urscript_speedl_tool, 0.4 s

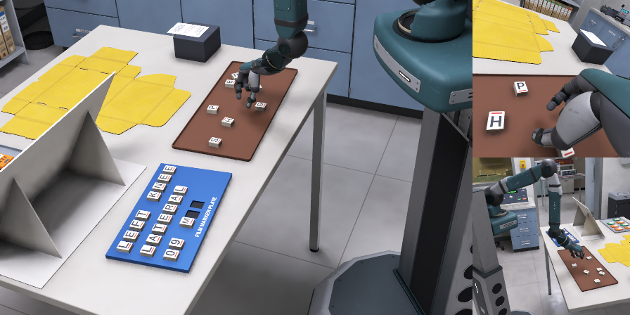R -21 888 1429, -28 95 -16, -49 0 87, 21, tips 16 21 124, 15 72 125, 6 43 74. Base. Camera 937, -3 61 80, 100 5 0

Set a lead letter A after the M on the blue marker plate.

speedl(in_tool([-0.171, 0.167, -0.041, -0.10, -0.08, 0.35]), a=5)
rq_move(198)
set_thumb([0.000, 0.000, 0.000])
set_index([0.000, 0.000, 0.000])
set_middle([0.000, 0.000, 0.000])
set_base([0.000, 0.000, 0.000])
